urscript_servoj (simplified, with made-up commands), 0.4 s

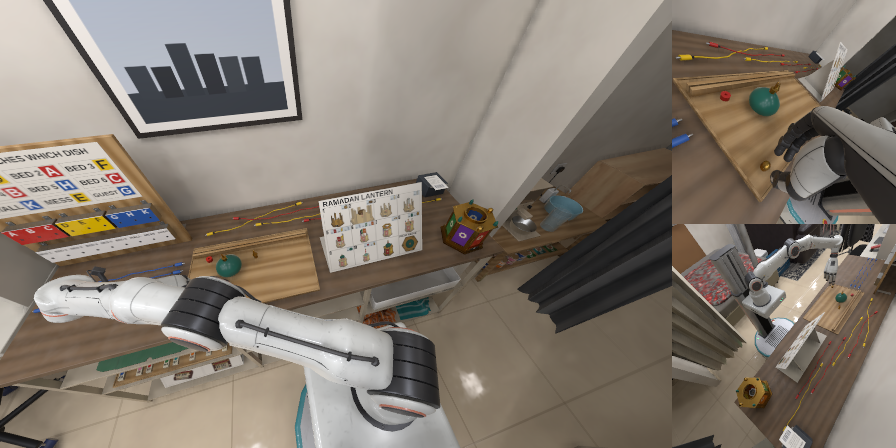R joints -64 68 43 -66 119 97, 444 547 848, -1 -1 -100, 33 -94 1, 26, tips 21 43 177, 34 90 178, 9 90 178, -14 57 94, -31 55 84. Torso joints 531. Base. Head -15 48. Camera 17 139 1596, 65 -17 -74, -26 -97 0
servoj([-1.1206, 1.1792, 0.7581, -1.1495, 2.0849, 1.6953])
rq_move(207)
set_thumb([0.021, 0.043, 0.177])
set_index([0.034, 0.090, 0.178])
set_middle([0.009, 0.090, 0.178])
set_ring([-0.014, 0.057, 0.094])
set_little([-0.031, 0.055, 0.084])
set_torso([0.531])
set_base([0.000, 0.000, 0.0000])
set_head([-0.2603, 0.8366])

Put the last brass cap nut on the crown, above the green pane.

servoj([-1.1119, 1.2412, 0.7048, -1.1439, 2.0583, 1.7122])
rq_move(220)
set_thumb([0.021, 0.047, 0.177])
set_index([0.034, 0.085, 0.178])
set_middle([0.009, 0.086, 0.178])
set_little([-0.030, 0.055, 0.084])
set_base([0.000, 0.000, -0.0001])
set_head([-0.2613, 0.8367])
